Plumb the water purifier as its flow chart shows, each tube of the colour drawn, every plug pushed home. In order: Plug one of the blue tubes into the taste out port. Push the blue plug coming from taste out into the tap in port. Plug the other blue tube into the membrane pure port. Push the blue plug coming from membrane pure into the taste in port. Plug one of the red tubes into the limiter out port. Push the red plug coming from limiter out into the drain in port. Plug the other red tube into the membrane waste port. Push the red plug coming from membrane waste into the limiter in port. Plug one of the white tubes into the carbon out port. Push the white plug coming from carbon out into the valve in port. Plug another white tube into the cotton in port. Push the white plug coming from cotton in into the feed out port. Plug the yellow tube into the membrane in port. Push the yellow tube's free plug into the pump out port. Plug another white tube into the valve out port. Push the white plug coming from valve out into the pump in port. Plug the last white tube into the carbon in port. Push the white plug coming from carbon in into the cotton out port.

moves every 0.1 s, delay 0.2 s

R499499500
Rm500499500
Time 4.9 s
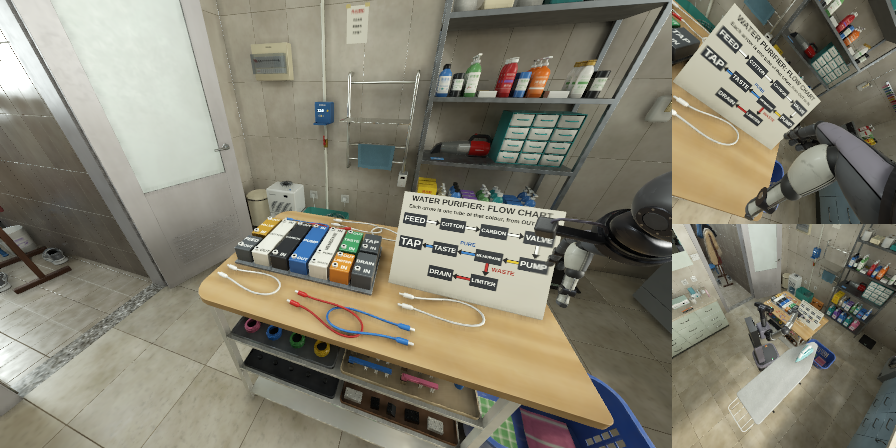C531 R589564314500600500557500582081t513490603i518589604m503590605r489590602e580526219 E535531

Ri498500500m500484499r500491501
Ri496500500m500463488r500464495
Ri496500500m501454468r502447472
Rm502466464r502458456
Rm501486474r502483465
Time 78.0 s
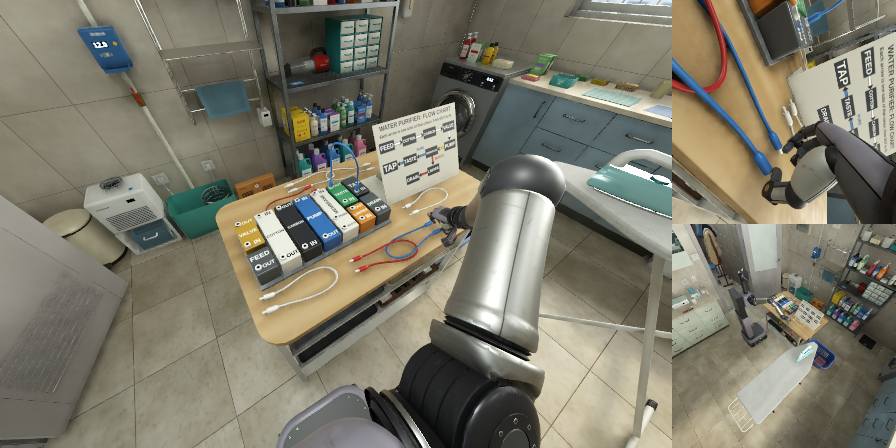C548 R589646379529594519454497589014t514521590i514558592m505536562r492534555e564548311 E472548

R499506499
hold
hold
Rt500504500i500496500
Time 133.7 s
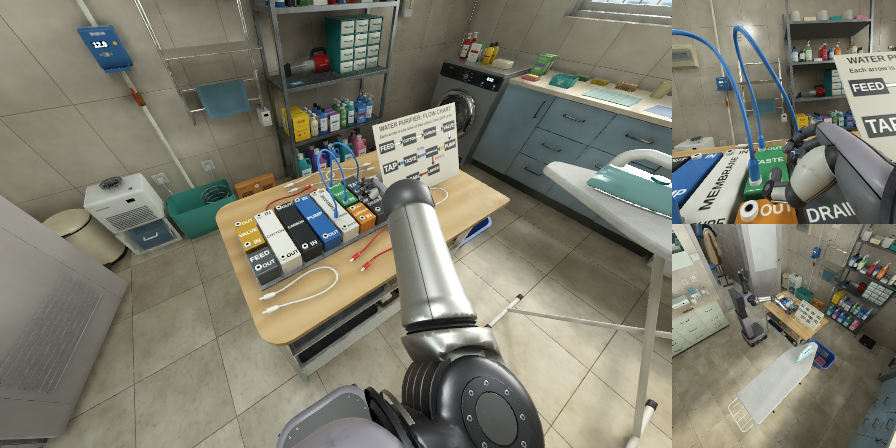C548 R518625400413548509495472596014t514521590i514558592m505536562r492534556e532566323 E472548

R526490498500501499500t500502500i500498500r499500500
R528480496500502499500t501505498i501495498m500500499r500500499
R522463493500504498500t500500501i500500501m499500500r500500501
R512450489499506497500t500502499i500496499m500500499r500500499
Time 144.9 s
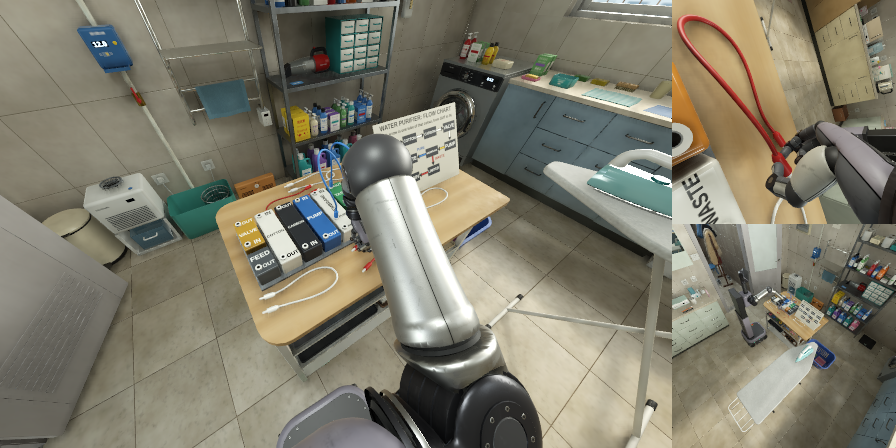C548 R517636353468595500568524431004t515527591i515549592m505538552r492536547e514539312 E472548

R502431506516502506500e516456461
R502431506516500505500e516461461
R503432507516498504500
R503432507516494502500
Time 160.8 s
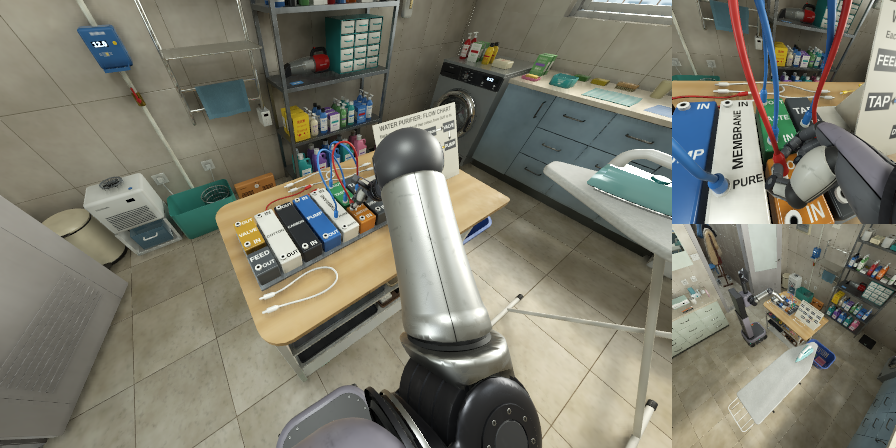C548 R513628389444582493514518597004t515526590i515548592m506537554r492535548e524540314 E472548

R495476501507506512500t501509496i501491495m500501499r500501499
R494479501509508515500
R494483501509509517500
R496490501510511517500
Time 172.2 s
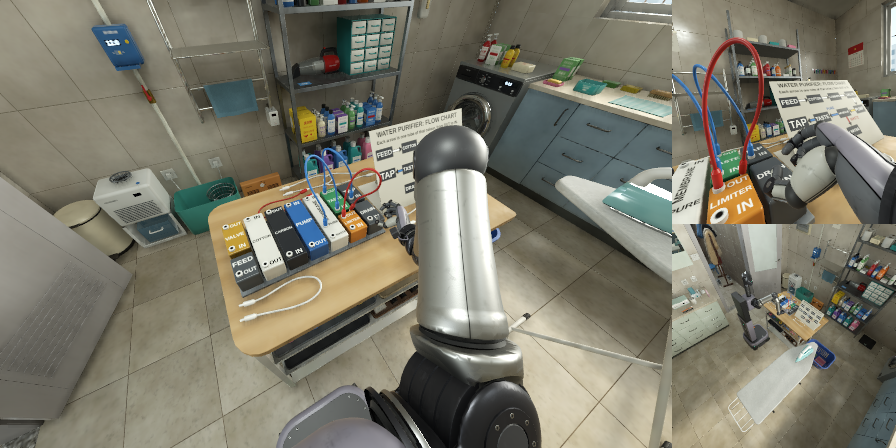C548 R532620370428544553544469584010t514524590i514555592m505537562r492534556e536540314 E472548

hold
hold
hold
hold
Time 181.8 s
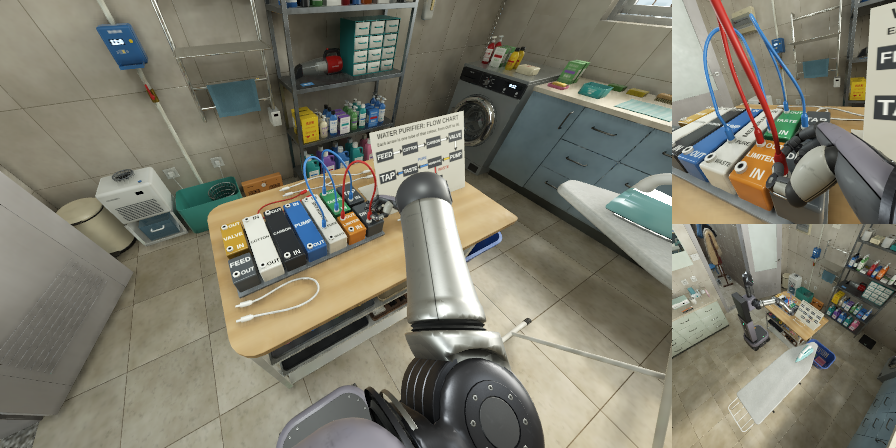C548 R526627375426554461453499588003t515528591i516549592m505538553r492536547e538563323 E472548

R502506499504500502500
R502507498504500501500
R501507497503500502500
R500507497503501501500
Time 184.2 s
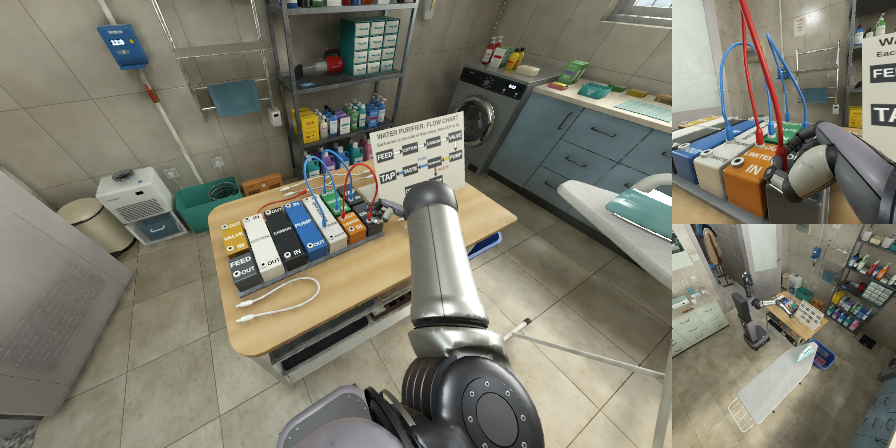C548 R526630375421553470454478586000t521531589i515550592m505538553r492536547e542567323 E472548

R505499499
hold
R503500497
R502501495500500500500t500522483i506474478
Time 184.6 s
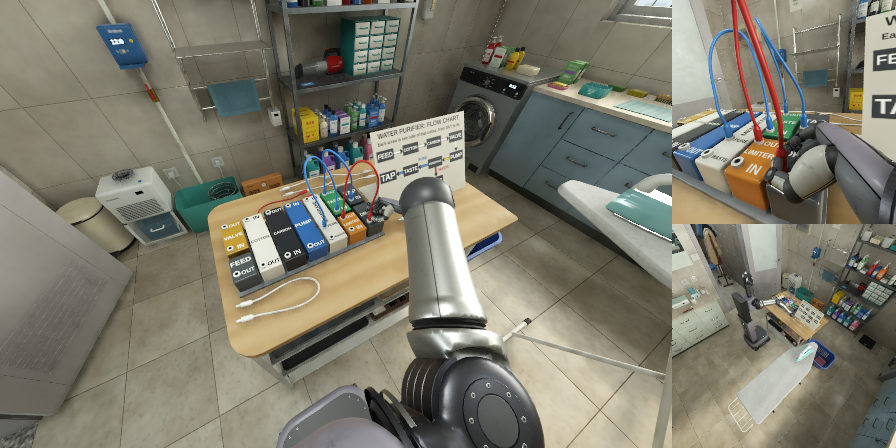C548 R527629375424554465453491588001t519531590i515550593m505538553r492536547e540565323 E472548

R500501495
R498501495501500500500
R497502497501500500500
R497502498501500500500
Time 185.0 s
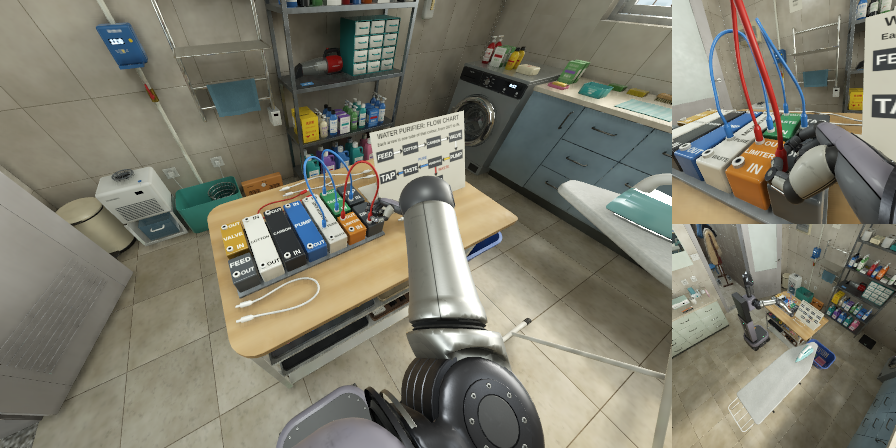C548 R527630374423554465453490588001t519531590i515551593m505538553r492536547e540565322 E472548

R499503499501500500500
R500503500502500501500
R502504500502500501500
R503504499502500501500
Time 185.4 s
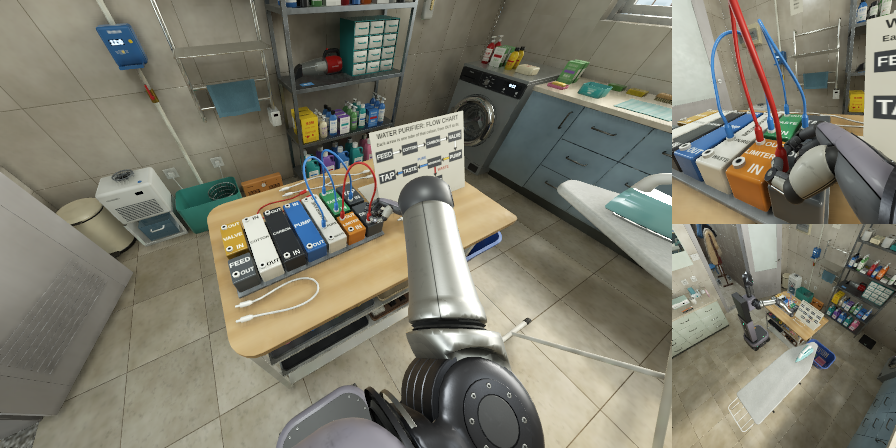C548 R526630375423554466453489588000t519531590i515550593m505538553r492536547e539565323 E472548

R504505498502500501500
R503505497502500501500
R502506497502500501500
R501506497502500500500
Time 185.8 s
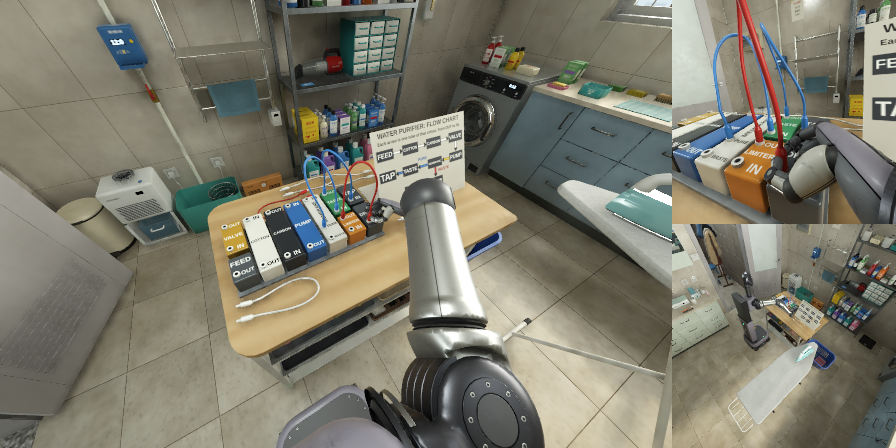C548 R526630375422553467453485587000t520531590i515550593m505538553r492536547e541566323 E472548

R500506497502500500500
R499506497
R500506498
hold
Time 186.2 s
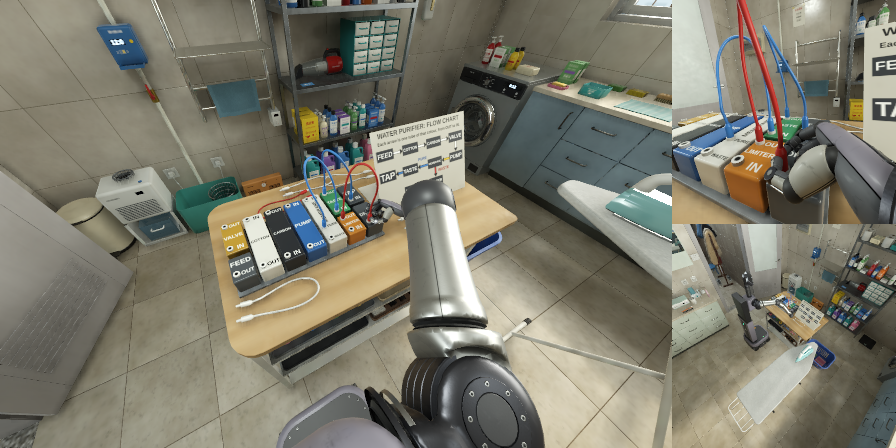C548 R526631375421553469453481586000t520531589i515550593m505538553r492536547e541567323 E472548

hold
hold
R500501498
R500498498500500500500t499517489i504480486
R500497498t499506497i501492497
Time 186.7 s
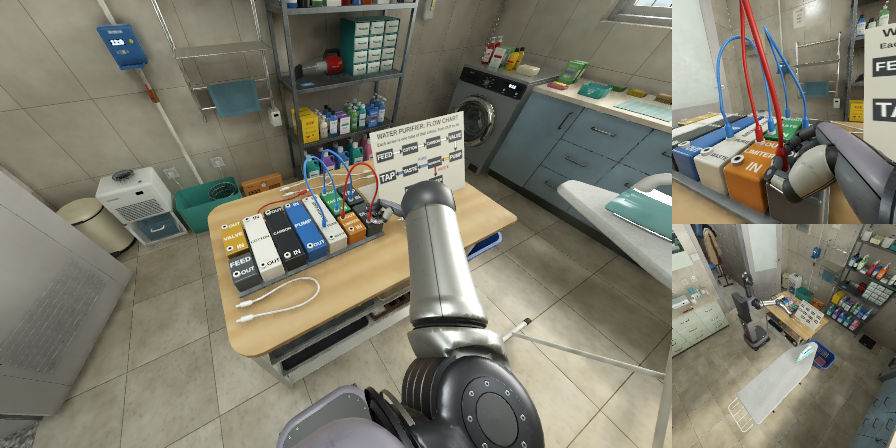C548 R526631375421553469453481586000t520531589i515550592m505538553r492536547e541567323 E472548

Rt500499500i500501500
R499498498t500498500i500502500
Rt500497499i500502499
Rt501496500i500503500
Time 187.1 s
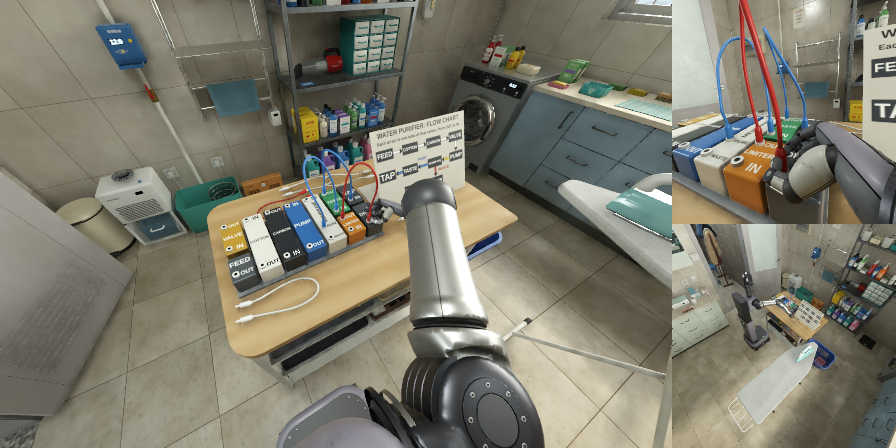C548 R526630374421553469453481586003t520530590i515552593m505538553r492536547e541566322 E472548

Rt498494500i500505499m500499504r500499504
Rt496495501i500504499m500500505
R500499499t495497501i499501499m500500505r500499505
Rm500500505r500499505
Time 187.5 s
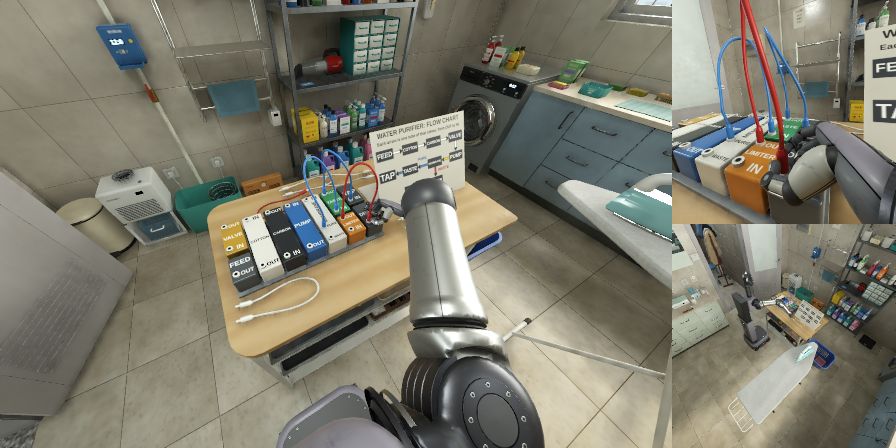C548 R526630374421553469453481586010t519524589i515556592m505537555r492535549e541566323 E472548

R501498499t498498500i500501500m500499504
R504496501t499498500m500499503
R509493504i500501500m500500502r500500501
R517489509
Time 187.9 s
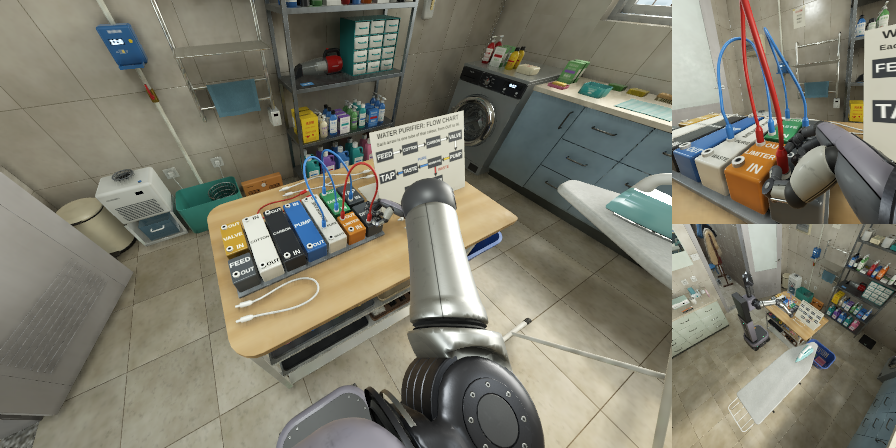C548 R526630374421553469453481586013t515522590i514557591m505537561r492534555e541566322 E472548

R523486512
R523486511
R518489509
R510493504
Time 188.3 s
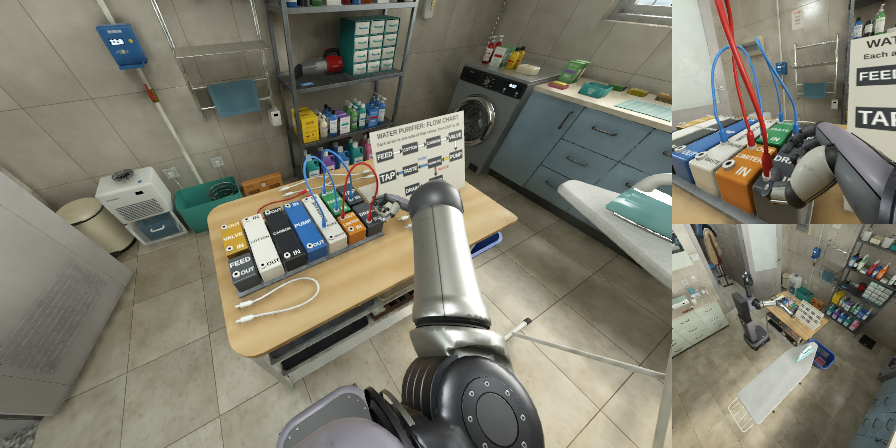C548 R532627378421553469453481586014t515521590i514558591m505537562r492534555e544567322 E472548

hold
hold
hold
hold
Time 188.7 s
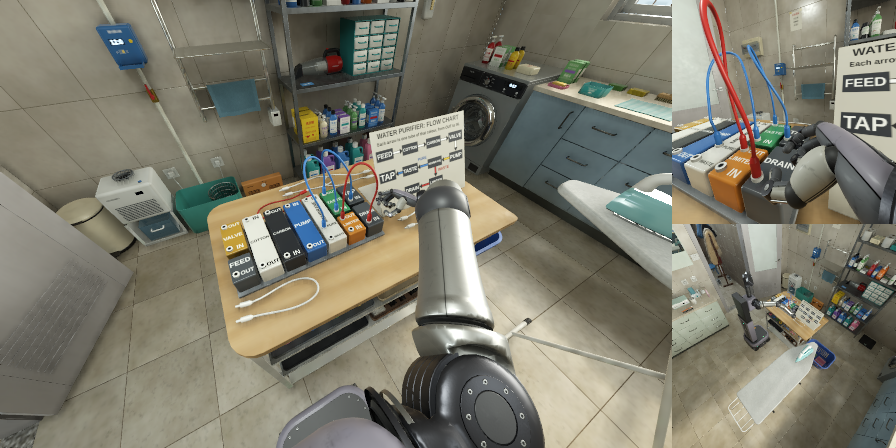C548 R536624380421553469453481586014t515521590i514558591m505537562r492534555e548569322 E472548

R499491500
R499482500
R499465499
R500452498
R500441498
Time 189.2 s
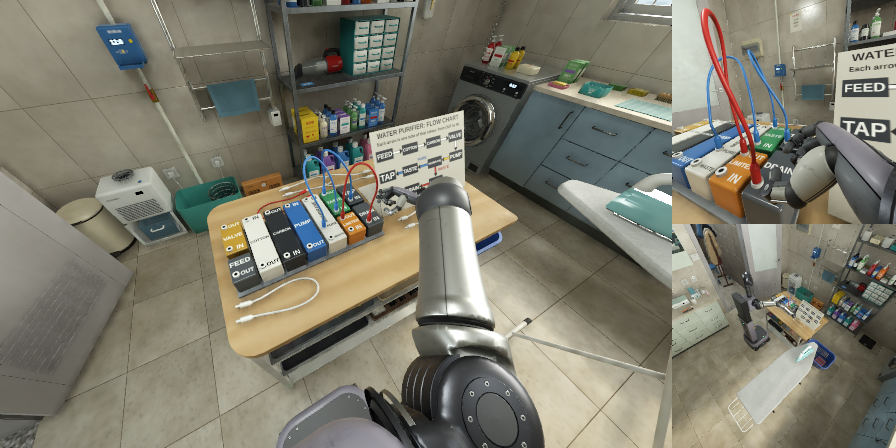C548 R536621380421553469453481586014t515521590i514558591m505537562r492534555e547567321 E472548

R499436498
R499434499
R499433499
R499433499
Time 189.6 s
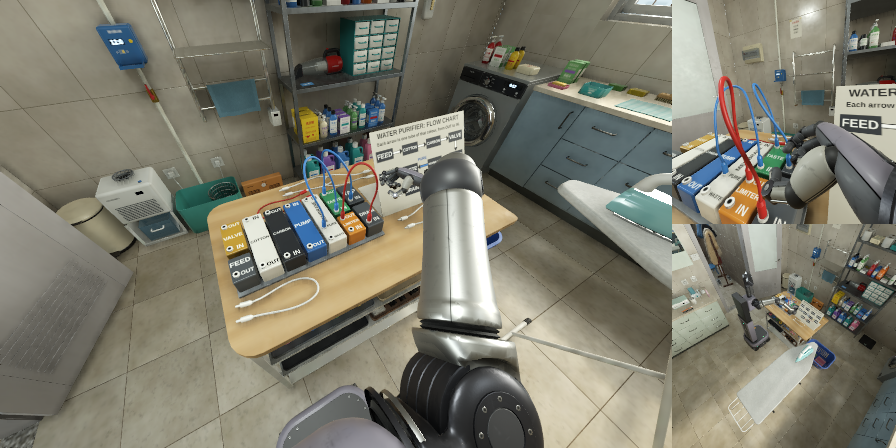C548 R536602380421553469453481586014t515521590i514558591m505537562r492534555e545554320 E472548

R499433498
R499435498
R499440498
R499451499
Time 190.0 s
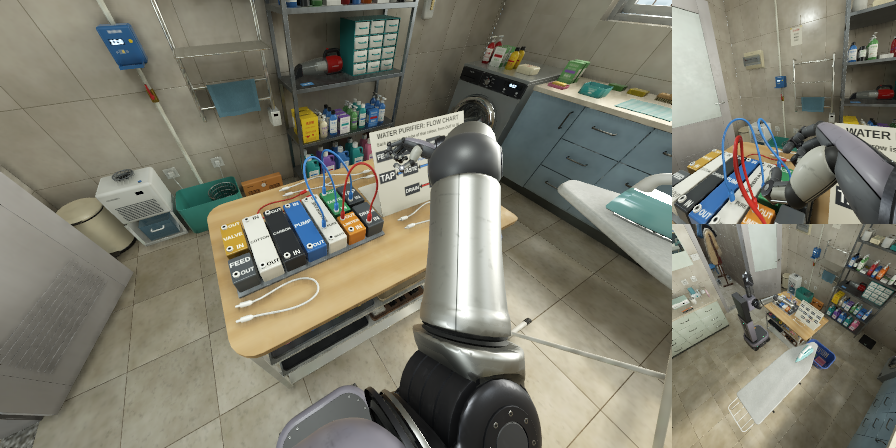C548 R536579380421553469453481586014t515521590i514558591m505537562r492534555e544542315 E472548

R499465499
R499480499
hold
R499497499
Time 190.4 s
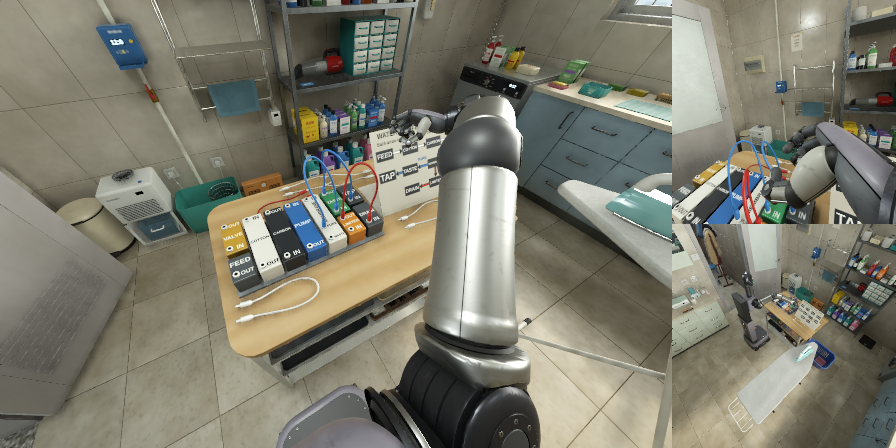C548 R536563380421553469453481586014t515521590i514558591m505537562r492534555e544536312 E472548

hold
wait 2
B500503497
B500507491
B499512483
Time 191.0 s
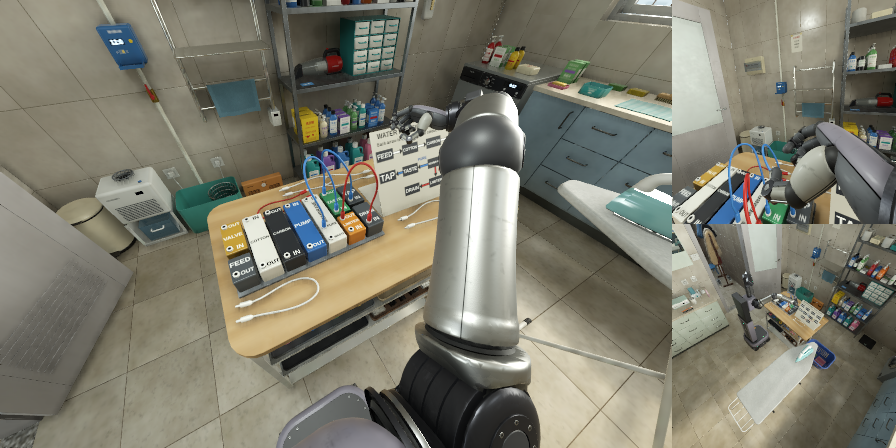C548 R535562380421553469453481586014t515521590i514558591m505537562r492534555e544535311 E472548

B499517475
B498522468
B498527462
B498532456
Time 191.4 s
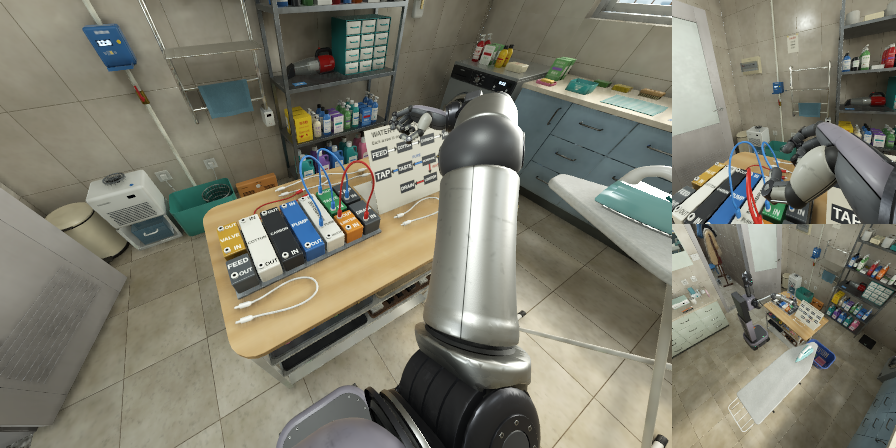C548 R535562379421553469453481586014t515521590i514558591m505537562r492534555e544535311 E472548

B499536449
B499540443
B499544438
B499548433
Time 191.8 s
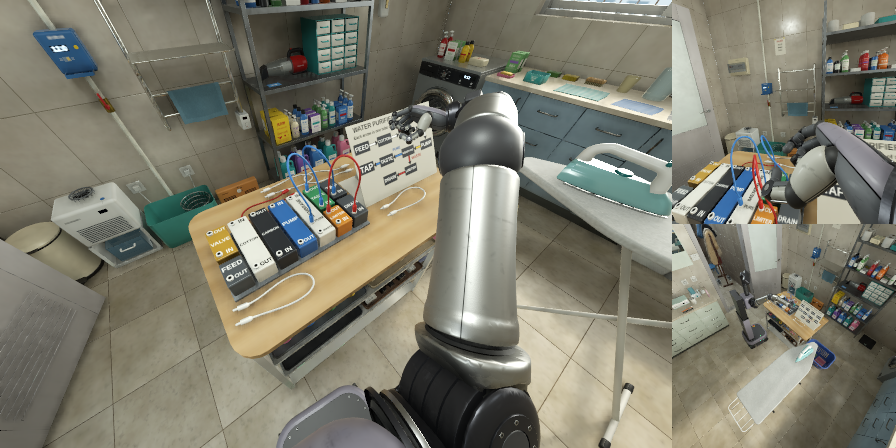C548 R535562380421553469453481586014t515521590i514558591m505537562r492534555e544535311 E472548

B499551428
B499554424
R499499499 B499556420
B500559417
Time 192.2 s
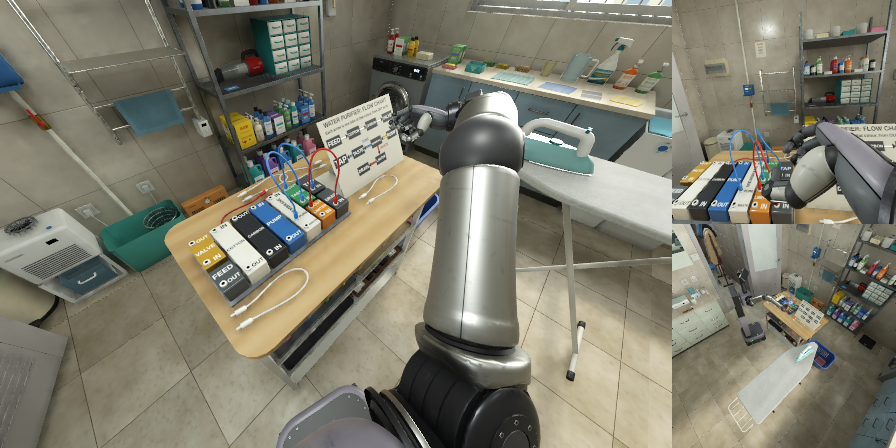C548 R535562380421553469453481586014t515521590i514558591m505537562r492534555e544535311 E472548

B500561414
B500562412
B499562411
B499563410
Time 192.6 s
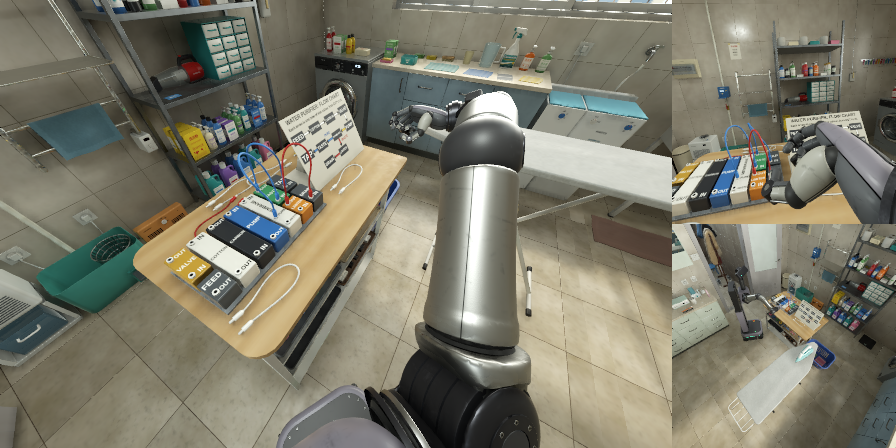C548 R535562380421553469453481586014t515521590i514558591m505537562r492534555e544535311 E472548

B500564410
B500564411
B500563412
B500561413
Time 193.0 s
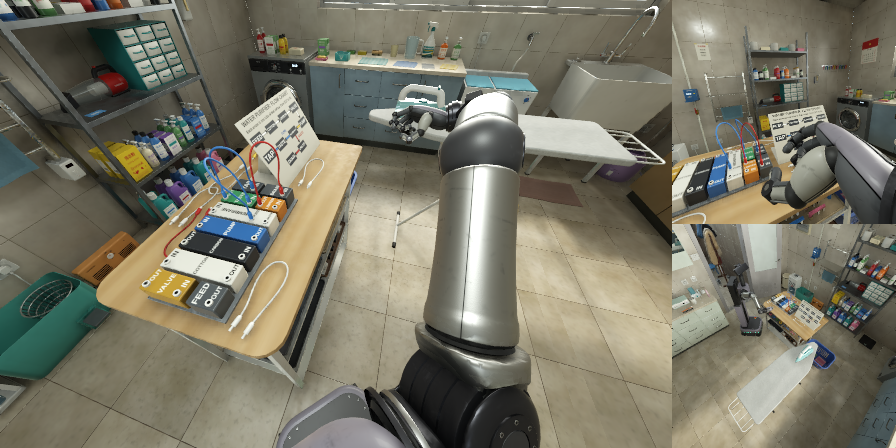C548 R535562380421553469453481586014t515521590i514558591m505537562r492534555e544535312 E472548

B500560415
B499558418
B499556421
B499553425
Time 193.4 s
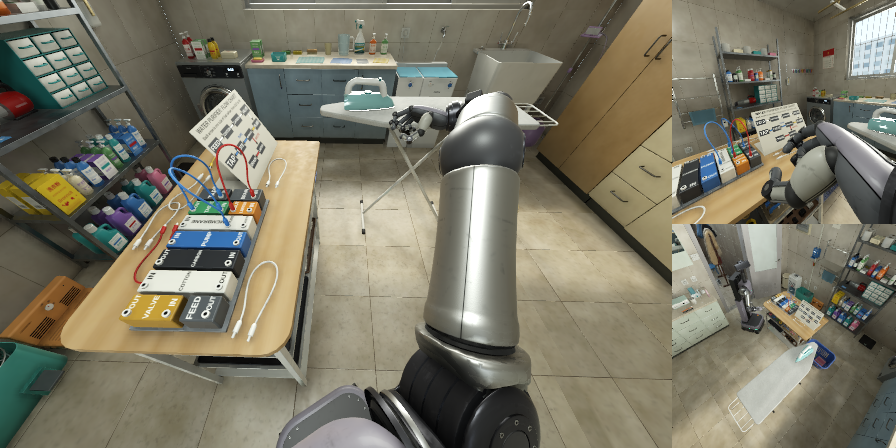C548 R536562380421553469453481586014t515521590i514558591m505537562r492534555e544535312 E472548

B499550429
B499546434
B499542440
B499538446
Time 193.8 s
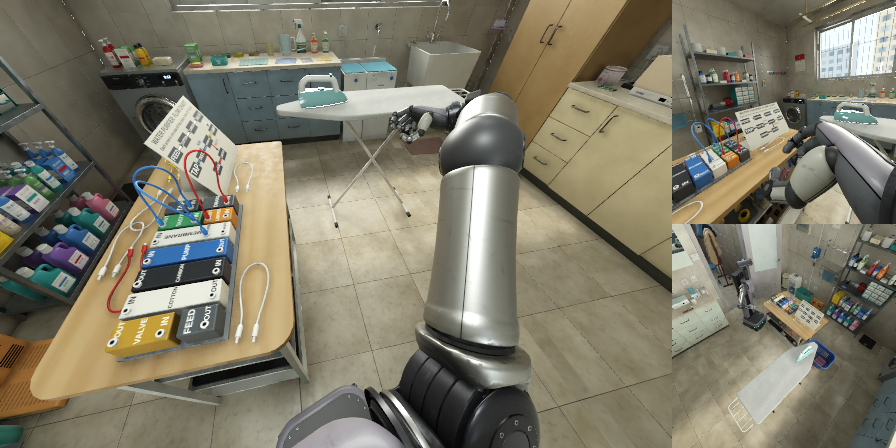C548 R536562380421553469453481586014t515521590i514558591m505537562r492534555e544535312 E472548

B499534451
B499530457
B498526464
B498521471
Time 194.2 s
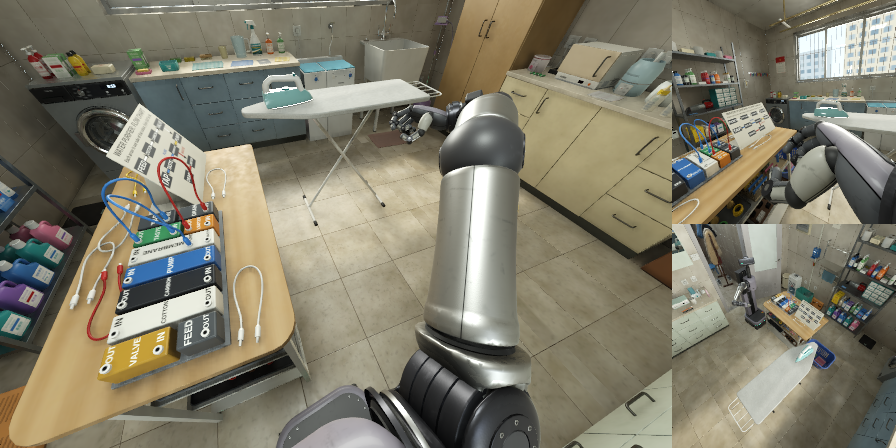C548 R536562380421553469453481586014t515521590i514558591m505537562r492534555e544535312 E472548

B499515478
B500510486
B500505493
B500502501
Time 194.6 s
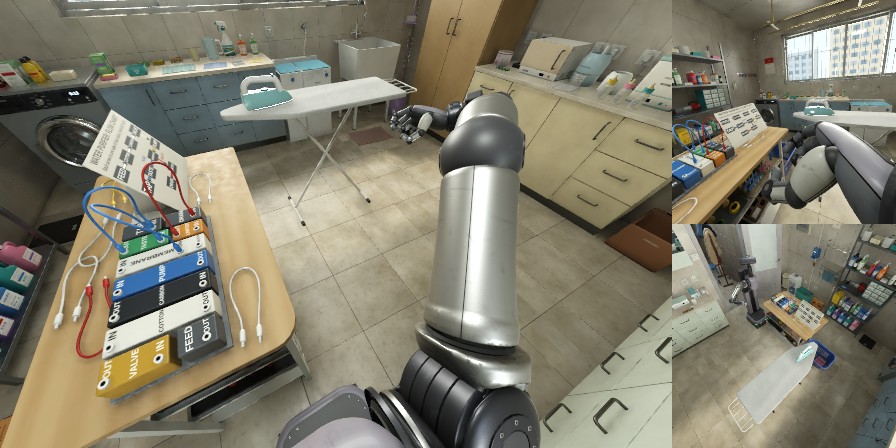C548 R536562380421553469453481586014t515521590i514558591m505537562r492534555e545536312 E472548

B502503510
B504507520
B506512530
B508516540
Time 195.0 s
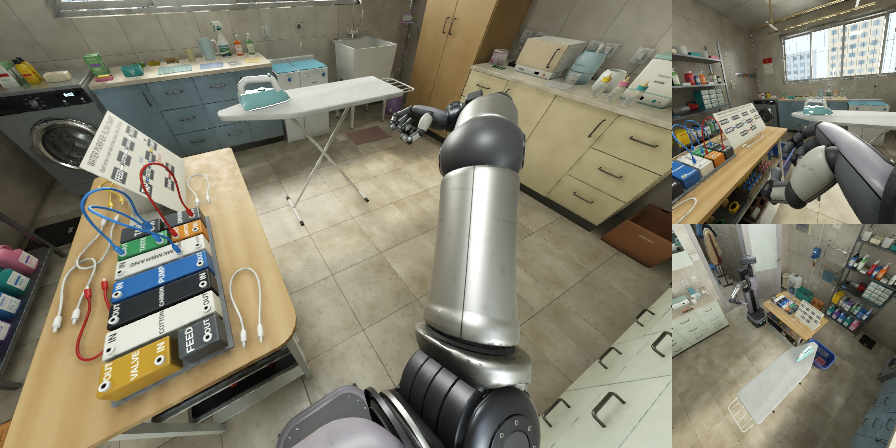C548 R535562380421553469453481586014t515521590i514558591m505537562r492534555e544535312 E472548

B510519548
B511522556
B512524564
B514527570
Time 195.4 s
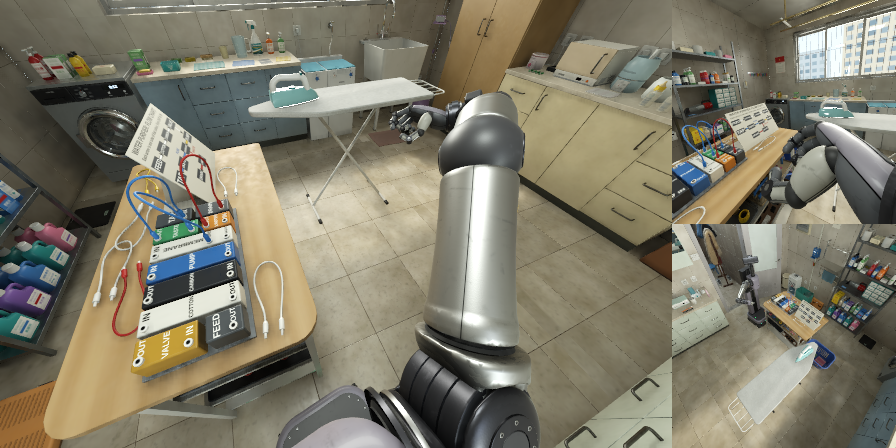C548 R535562380421553469453481586014t515521590i514558591m505537562r492534555e544535311 E472548

B515529575
B515532580
B515533584
B516534585
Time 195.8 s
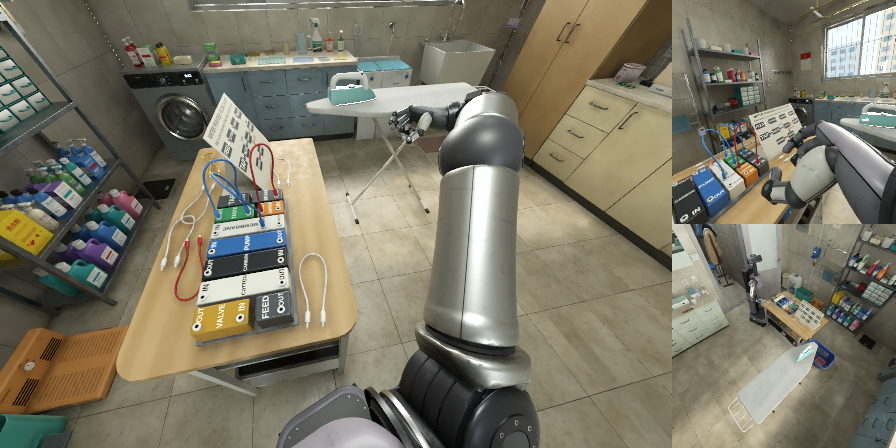C548 R535562380421553469453481586014t515521590i514558591m505537562r492534555e544535311 E472548

B516534586
B516534586
B516533585
B516532582
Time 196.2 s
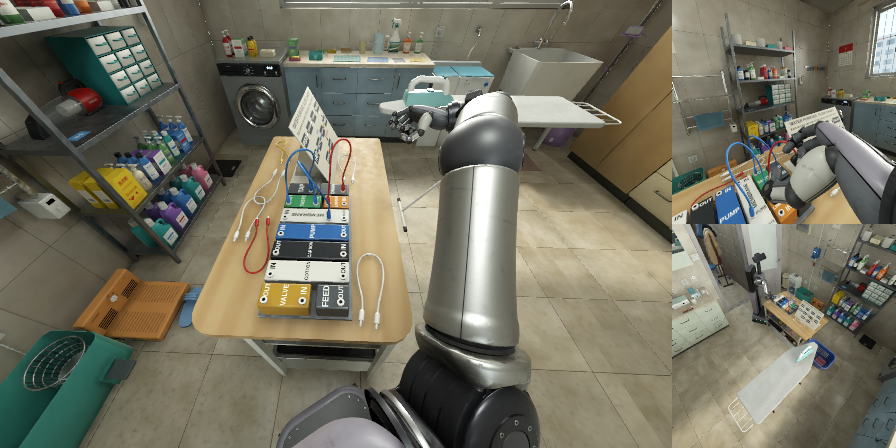C548 R535562380421553469453481586014t515521590i514558591m505537562r492534555e544535311 E472548

B515530579
B514529574
B513526568
B512524561
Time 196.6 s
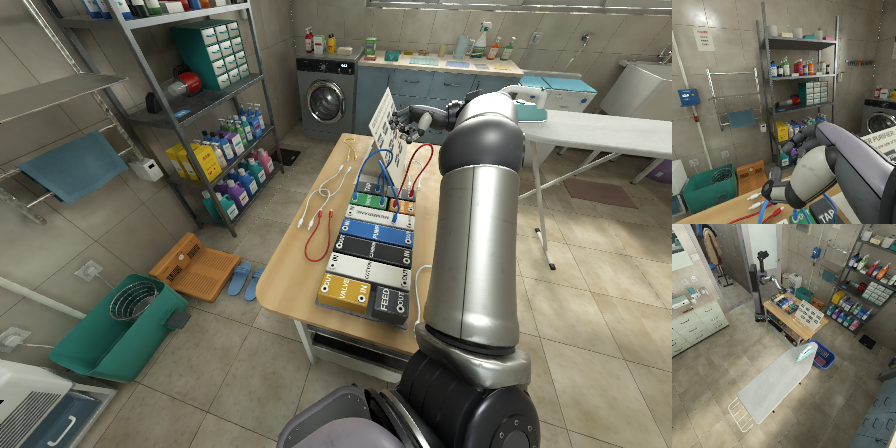C548 R536562380421553469453481586014t515521590i514558591m505537562r492534555e544535311 E472548

B510521553
B509518545
B507514536
B505510527
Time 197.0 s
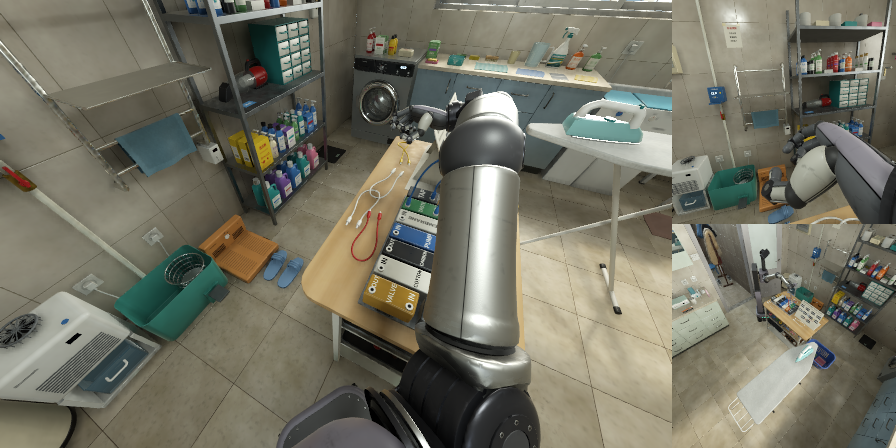C548 R536562380421553469453481586014t515521590i514558591m505537562r492534555e545535311 E472548

B503506517
hold
hold
hold
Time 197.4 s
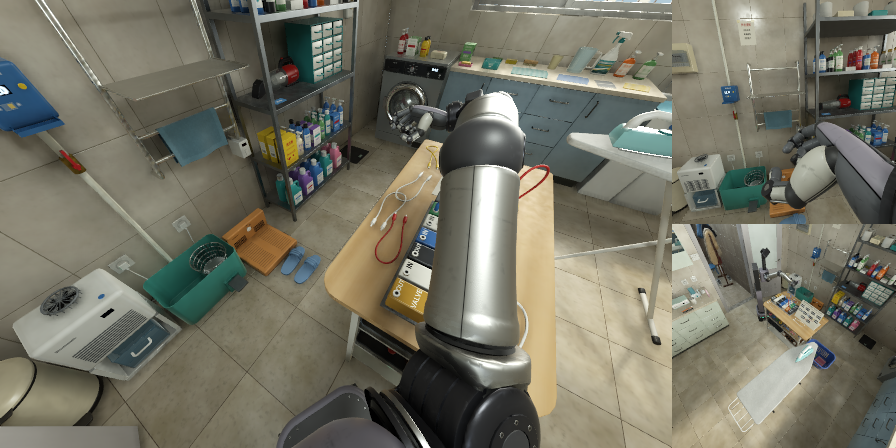C548 R536562380421553469453481586014t515521590i514558591m505537562r492534555e545536311 E472548

B500500500 E491500
E468500
E437500
E413500
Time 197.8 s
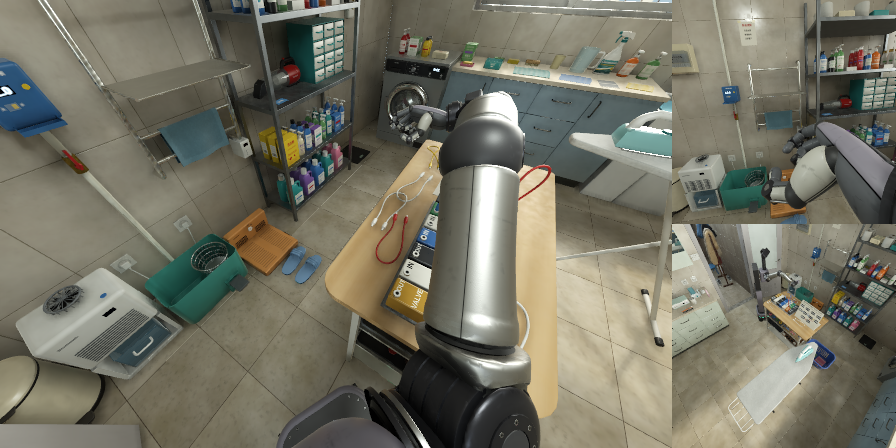C548 R535562380421553469453481586014t515521590i514558591m505537562r492534555e544535312 E471548

E409500
E428500
hold
hold
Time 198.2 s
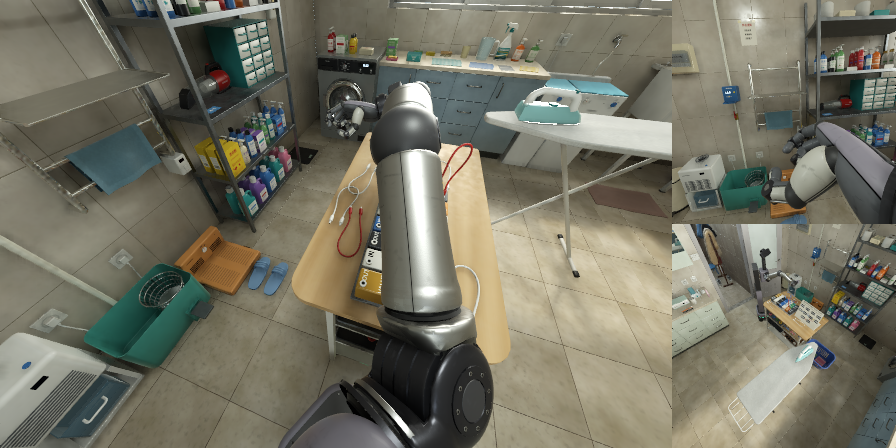C548 R490562383434553447430481569014t515521590i514558591m505537562r492534555e518535321 E455548

hold
hold
hold
hold
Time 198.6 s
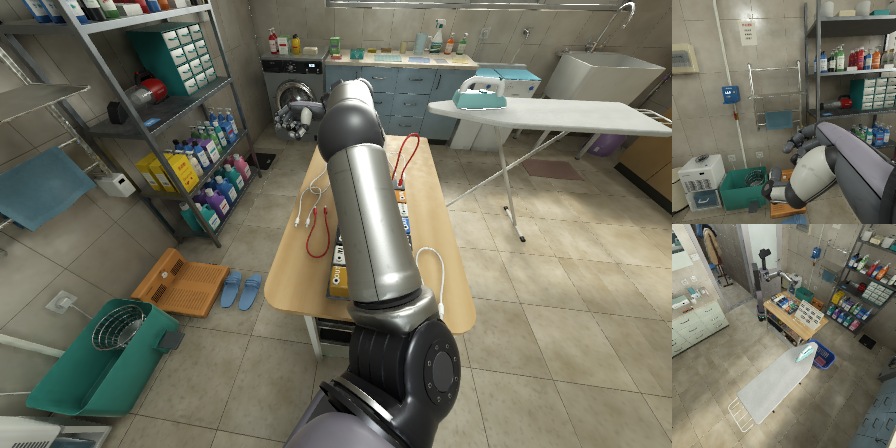C548 R468562380442553438421481558014t515521590i514558591m505537562r492534555e505535322 E446548

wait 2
R499501499501500500500
R498503500503500500500
R497506501506500500500e504499500
R495509501509500500500e506497500
R493513502512499500500e508497500
R491516502515498499500e508497500
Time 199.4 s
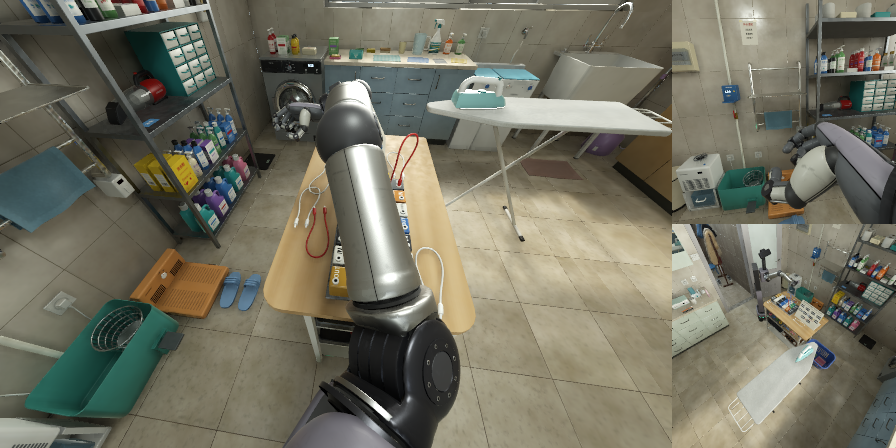C548 R467563380442555439420479557014t515521590i514558591m505537562r492534555e505535322 E446548

R488519502519497499500e509496499
R485520500522496498500e510495498
R482521499526494498500e511495498
R478520497531492497500e512493497
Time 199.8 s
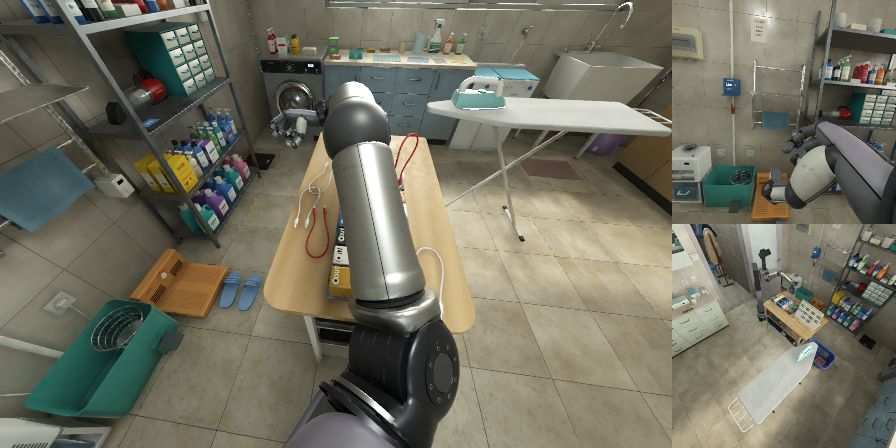C548 R464569382444564448419471551014t515521590i514558591m505537562r492534555e507534322 E446548

R474518497536490497500e513493497
R470514496541488497500e514492496
R465508496546486496500e514493496
R461500499551486497500e514493496
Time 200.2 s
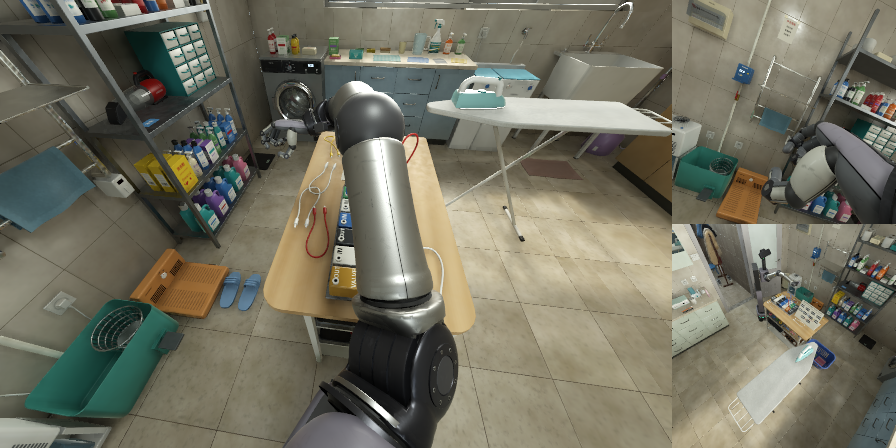C548 R458577382449580468415458532014t515521590i514558591m505537562r492534555e511532321 E446548

R457491505555489497500e512494497
R457484513555494498500e509495497
R461480521553501498500e505497498
R468480528547509497500e501500500
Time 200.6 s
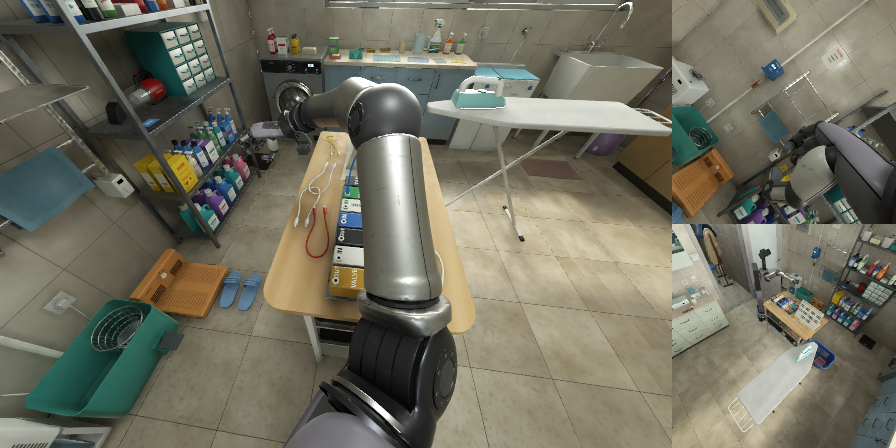C548 R445579384454588510411455492014t515521590i514558591m505537562r492534555e516530320 E446548

R479485534541517495500e498502501
R490493536533523492500e494504502
R502503536526528488500e492505503
R513513533519531483500e490507504
